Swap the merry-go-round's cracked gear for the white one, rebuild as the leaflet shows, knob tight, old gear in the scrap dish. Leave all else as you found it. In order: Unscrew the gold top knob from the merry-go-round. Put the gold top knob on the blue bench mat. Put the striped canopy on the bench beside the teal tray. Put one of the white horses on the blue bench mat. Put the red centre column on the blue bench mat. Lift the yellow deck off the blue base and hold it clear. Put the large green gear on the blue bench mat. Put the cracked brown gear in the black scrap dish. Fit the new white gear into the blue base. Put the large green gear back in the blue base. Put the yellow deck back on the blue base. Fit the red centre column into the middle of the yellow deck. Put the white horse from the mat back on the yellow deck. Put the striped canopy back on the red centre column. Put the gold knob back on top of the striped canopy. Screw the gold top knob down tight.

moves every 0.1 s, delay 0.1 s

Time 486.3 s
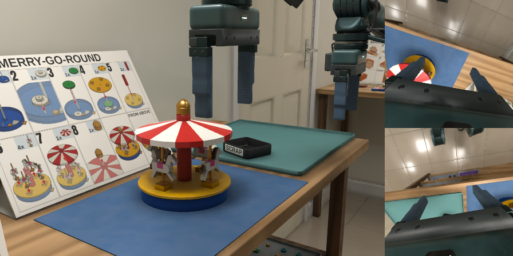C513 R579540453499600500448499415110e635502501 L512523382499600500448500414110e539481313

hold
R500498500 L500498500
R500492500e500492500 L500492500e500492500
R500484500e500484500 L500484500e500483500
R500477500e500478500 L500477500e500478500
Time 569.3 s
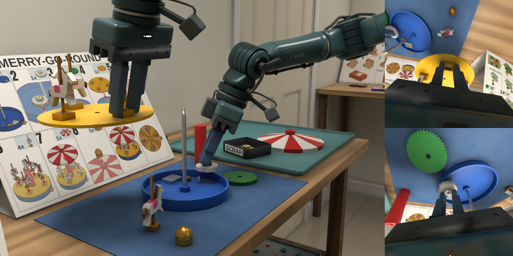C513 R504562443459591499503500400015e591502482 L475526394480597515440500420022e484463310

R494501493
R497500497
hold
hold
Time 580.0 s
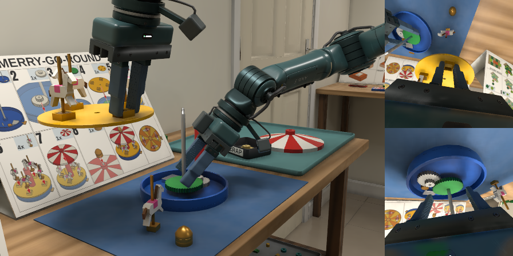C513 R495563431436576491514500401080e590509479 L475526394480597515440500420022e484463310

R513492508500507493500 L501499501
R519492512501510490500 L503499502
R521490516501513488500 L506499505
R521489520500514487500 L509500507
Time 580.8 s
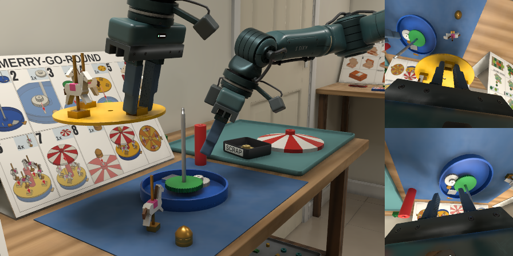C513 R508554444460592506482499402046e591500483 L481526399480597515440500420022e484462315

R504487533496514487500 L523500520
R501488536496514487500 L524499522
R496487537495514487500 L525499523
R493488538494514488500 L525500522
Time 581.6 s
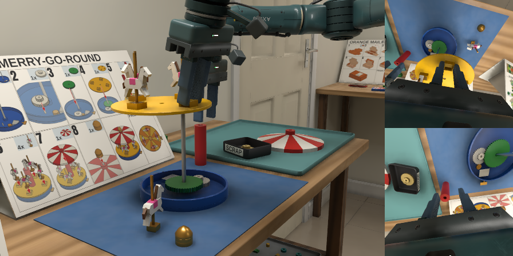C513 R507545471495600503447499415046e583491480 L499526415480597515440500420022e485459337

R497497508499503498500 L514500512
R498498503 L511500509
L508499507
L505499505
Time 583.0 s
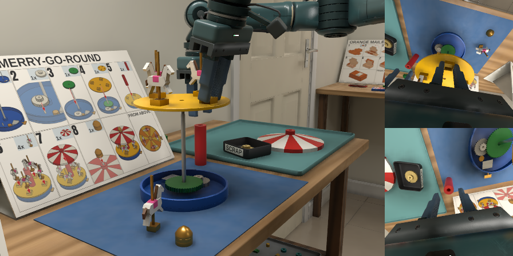C513 R505543477500600500441500419046e580490478 L508526423479597515439500420022e488458346

R500515501500499500500 L500504499
R500520501 L500507499
R499521500 L500509499
R500518500 L500512499
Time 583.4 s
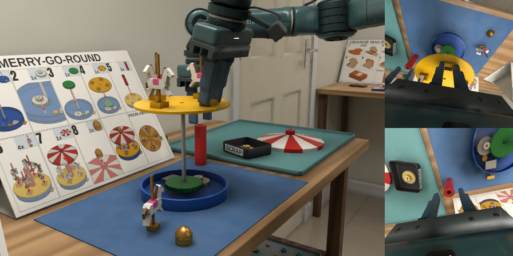C513 R505547477500600500442500419046e580492477 L508527422479597516439500420022e488459346

R500513500 L500516500
R500507500 L501524500e499509505
R500503500500500500460 L500532500e499514507
R499501500500500500460 L499538500e498518506
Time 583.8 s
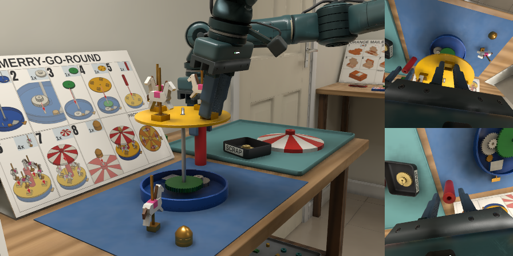C513 R505554477500600500442500419046e579495477 L508535422479597516439500420022e487462348

R500500500500500500460 L500540500e499521508
R500499500500500500466 L500540500e499521507
L500538500e500520507
L500532499
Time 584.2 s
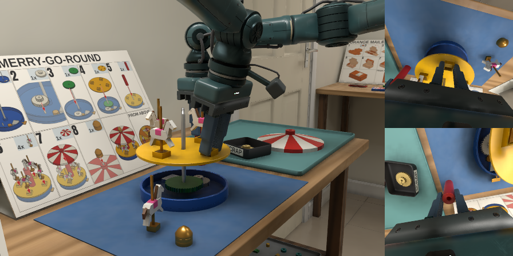C513 R505555477500600500442500419027e579495477 L508551422479597516439500420022e487471351

R500498500 L500525500
R500492500 L500517500
R500485500 L500511500
R500485500 L500505500
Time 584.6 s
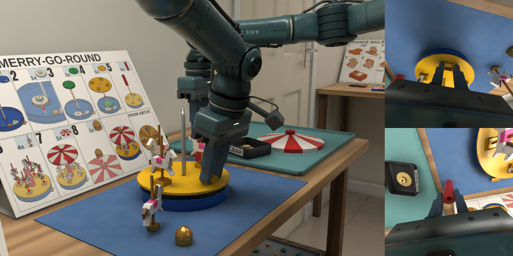C513 R505553477500600500442500419027e579494477 L508563422479597516439500420022e487478353

R500488500 L500502499
R500494500
hold
hold
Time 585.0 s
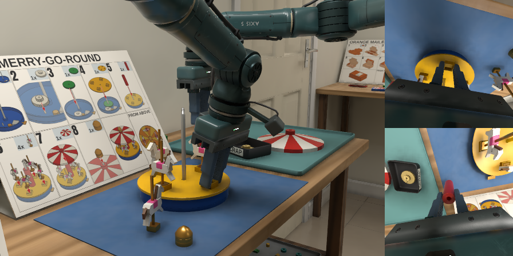C513 R504548477500600500442500419027e579492477 L508564422479597516439500420022e487479353

R500500500 L499500500500500500520
hold
hold
L500500500
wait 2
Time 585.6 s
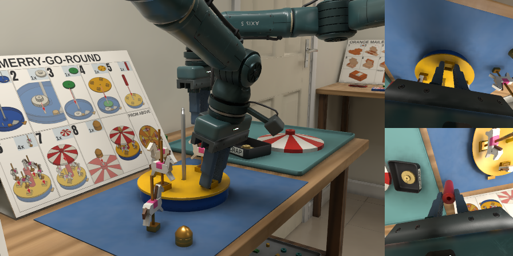C513 R505548477500600500442500419027e579492477 L508564422479597516439500421026e487479353

hold
hold
R500498500 L500498500
R500487498 L499490499
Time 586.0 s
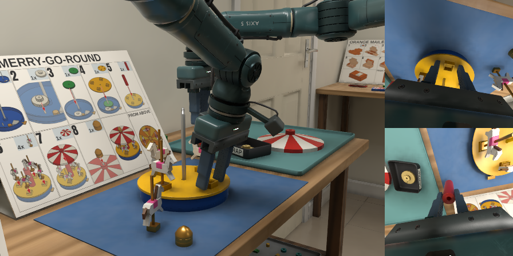C513 R505548477500600500442500419027e579492477 L508564422479597516439500420042e487479353

R499473495 L498481498
R497461487 L496481496499499499500
R496456477 L494487493499498498482
R494458465 L490491488498496497500e496492487
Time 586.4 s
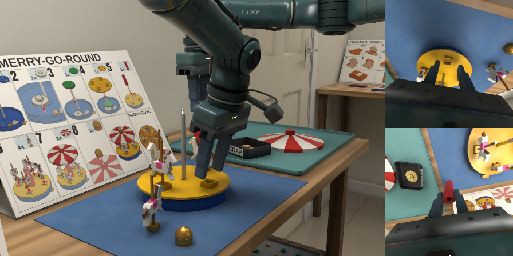C513 R504541476500600500442500419027e579487478 L508559422479597516439500420042e486475351

R492465457 L487491483497495496500e495490482
R491470453 L480488476496493494500
R491471451 L474485468495491493500
R491471451 L470482465495489492500
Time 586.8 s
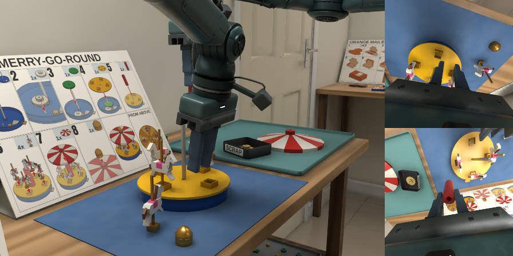C513 R501523458500600500442500419027e573480473 L502554414484598510446500416024e484472343

R492472453e482481479 L471482465496489491500
R493475459500501500500e485478480 L474484470497491492500
R494480465e487481481 L478486474497492494500
R496491476 L485491482497494496500
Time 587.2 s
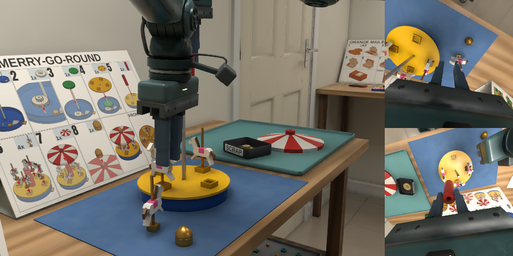C513 R498511439500600500441500419027e566472465 L489547400495600503459501409024e482470326

R497500485 L490494488498496497500
R498504493 L495496494
L497498498
R500501500
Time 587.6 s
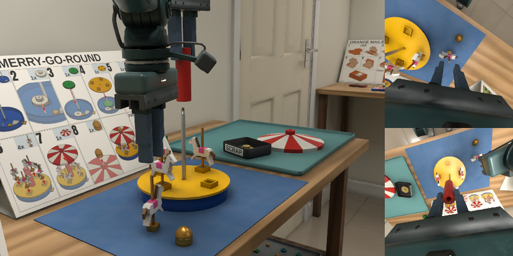C513 R496510431500600500441500419027e563471461 L485544394500600500464500407024e482469321

hold
hold
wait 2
R499501500 L501508500
R498503499 L501515499500499499500
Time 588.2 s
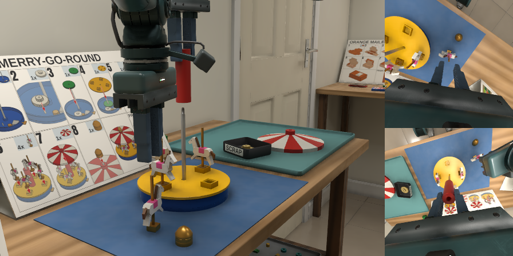C513 R496510431500600499441500419027e563471461 L484544394500600500464500407024e482469321

R498507499 L500520499
R499510499 L500520499
R500515499 L501517500e499505504
R500520500 L500512500
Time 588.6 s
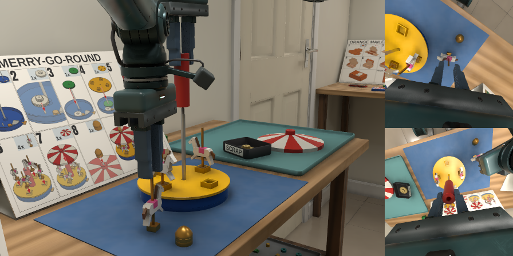C513 R495512431500600500441500419027e563472460 L484550394501600500465500406024e482473321

R500530501 L499506500
R500540500 L500503500500500500476
R500545500
R500546499
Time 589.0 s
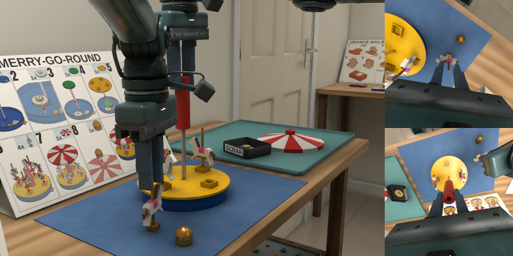C513 R496525431500600500441500419027e563478462 L484555394501600500465500406024e481474322

R500542499
R500536499
R500527500
R500518500 L500499500
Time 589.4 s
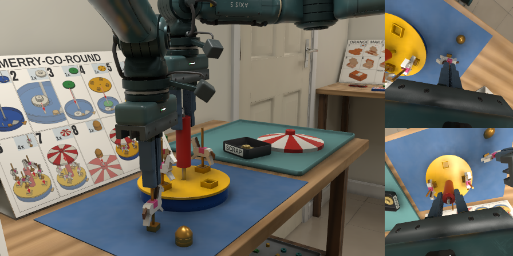C513 R496541431500600500441500419027e564487462 L485555394501600500465500406003e481474322

R499508500 L500492500
L500485500
R500500499 L500484500
L500489500
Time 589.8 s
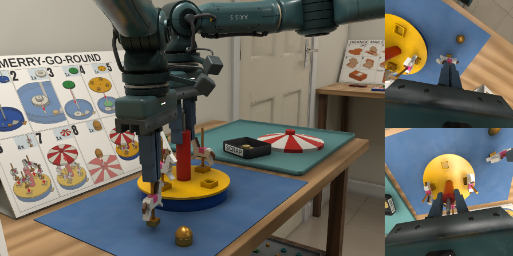C513 R496547431500600500441500419027e564489461 L485552394501600500465500406003e482473322

L500494500
hold
hold
hold
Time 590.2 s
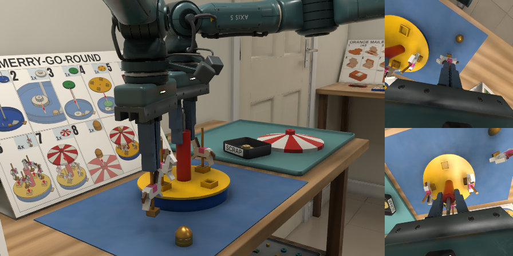C513 R496547431500600500441500419027e564489462 L485548394501600500465500406003e482471321

R499500500500500500519
hold
R500500500
hold
hold
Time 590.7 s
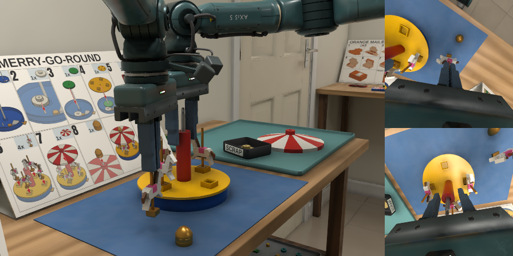C513 R495547431500600500441500419044e564489461 L485548394501600500465500406003e482471321

hold
R500493500
R500482500
R500468500
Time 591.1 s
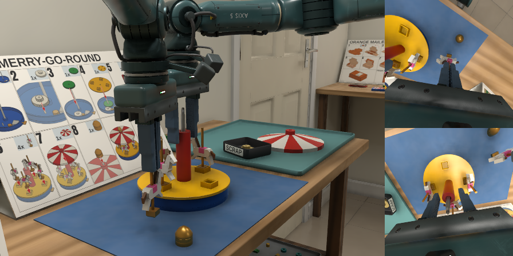C513 R495545431500600500441500419046e564489461 L485548394501600500465500406003e482471321

R500456500
R503455504 L505499502500501500500
R508462511 L516497506500504500500
R517479521500501500500 L527494514500507500500
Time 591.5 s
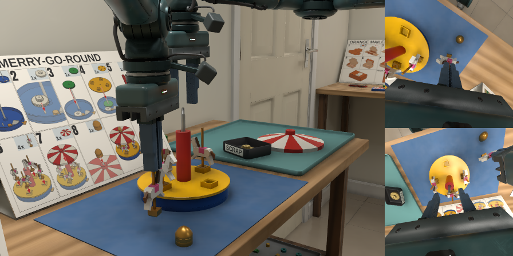C513 R496529432500600500441500419046e564481463 L486548394501600500464500407003e482471322

R526496532500503500500 L535491523500509500500e502493527
R531509539500504500500 L537490531499511500500e504491537
R532515542500504499500 L534489537500512500500e507493544
R532515541500504499500 L526490539500511499500e508496541
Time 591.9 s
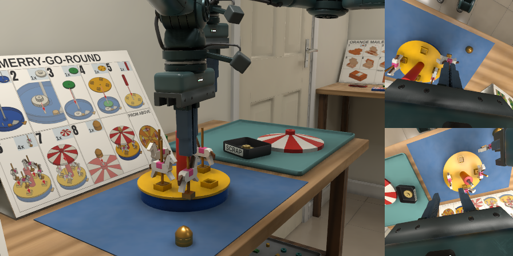C513 R507527445499600500438500422046e574480474 L500544405500600499451500413003e482469332

R533515540500503500500 L517492537500509499500
R533515540500503500500 L511494531500507500500
R533515540500503499500 L506496523501505500500
R532515541500504499500 L502497514501504500500
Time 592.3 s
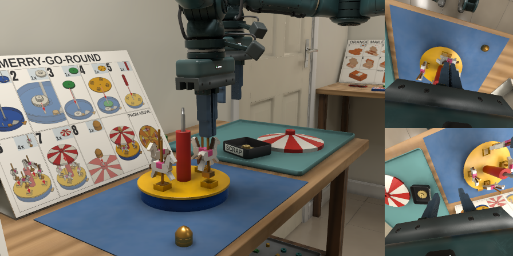C513 R521534462500600500434500425046e590483485 L508541419501600499441500420003e486468348

R532515540500504500500 L500498507
R533515540500504500500 L500499503
R533514540500503500500
R532515541500503499500
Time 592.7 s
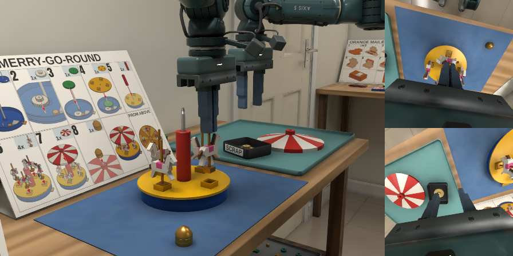C513 R535540480500600500430499429046e607486491 L508541422501600500439501421003e487468351

R533515542500504500500
R533515541500504500500
R532514540500503500500
R532515540500503499500
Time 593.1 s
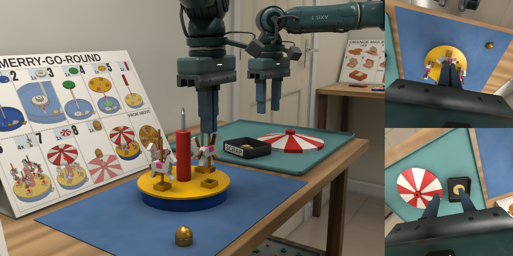C513 R549546497500600500426499432046e622488494 L508541422501600500439501421003e487468351

R531514540501504500500
R529513536501503500500
R524511530500503500500
R519508523
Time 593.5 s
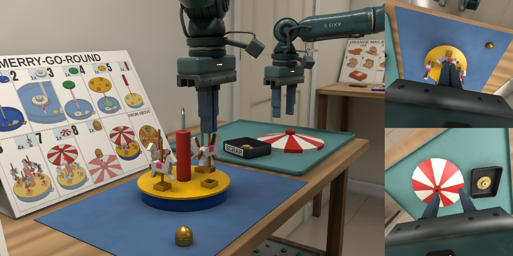C513 R561552513500600500424500435046e632489493 L508541422501600500439501421003e487468351

R513505516
R507503509
R503502504500501500500
hold
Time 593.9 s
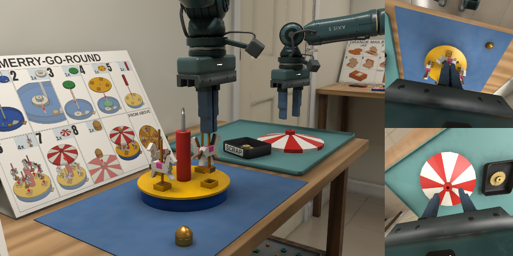C513 R566554519500600500423500437046e636489493 L508541422501600500439501421003e487468351

hold
hold
R501505500 L500504500
R502511500501500500500 L501508500
R502518499 L501510500500499500500
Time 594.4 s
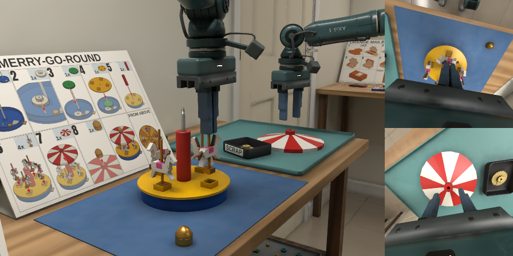C513 R567556519500600500422500437046e636489493 L508542422501600500439501421003e487469351

R501522499 L501510499
R501520500 L500511499
R500514500 L500510500
R499507500 L500506500
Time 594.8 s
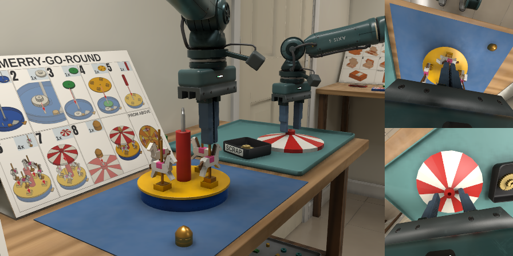C513 R567564519500600500422500437046e635492493 L508546422501600500439501420003e487471352

L500503500
R500500500
L500500500
R500500500500500500460
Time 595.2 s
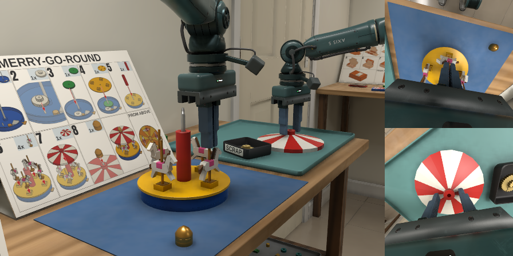C513 R567565519500600501422500437046e635493493 L508547422501600500439501420003e487472352

R500500500500500500460
R500500500500500500460
hold
hold
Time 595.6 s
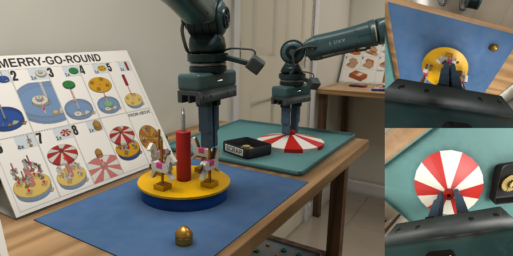C513 R567565519500600501422500437026e635493493 L508547422501600500439501420003e487472352

hold
R500499500
R500492500
R500485500
R500484500
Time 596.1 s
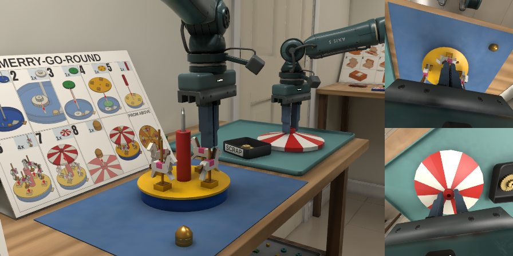C513 R567563519500600501422500437025e635492493 L508547422501600500439501420003e487472352

R500488500
R500493500
hold
hold
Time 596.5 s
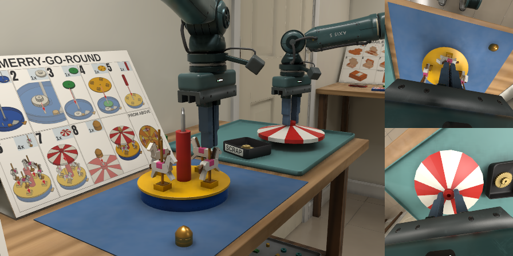C513 R567559519500600501422500437025e636491493 L508547422501600500439501420003e487472352

hold
R499489498 L500500500500500500521
R497477493
R490472481500499500500e497489502
R483473468500497500500 L500498500e501496501
